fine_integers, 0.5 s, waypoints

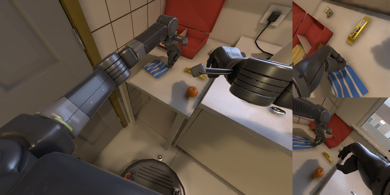R 486 -82 1022, 42 5 -91, 90 10 42, 20, tips 15 29 124, 23 64 125, 6 65 125, -10 40 66, -21 39 60. L 659 82 865, -24 17 -96, -77 57 30, 0, tips 15 -40 125, 24 -48 125, 7 -45 125, -10 -43 56, -22 -42 51. Base. Head 19 50. Camera 108 24 1321, 54 21 -82, 32 -95 -3
48593,-8213,102214,18801,20952,4711,2034,1502,2902,12415,2341,6415,12508,643,6458,12505,-979,4023,6587,-2095,3950,5958,65880,8172,86543,13371,-26597,-4002,0,1464,-4018,12542,2396,-4802,12493,672,-4513,12464,-968,-4295,5594,-2182,-4169,5101,0,0,0,3272,8777

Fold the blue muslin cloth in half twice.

48597,-8218,102214,18797,20950,4706,2028,1500,2911,12390,2343,6414,12521,642,6447,12524,-988,4035,6576,-2072,3951,5974,65830,8974,86377,14127,-26153,-3952,0,1643,-5855,11879,2122,-4091,12179,545,-3961,12145,-1015,-4240,5621,-2150,-4171,5101,-1,-3,4,3272,8759
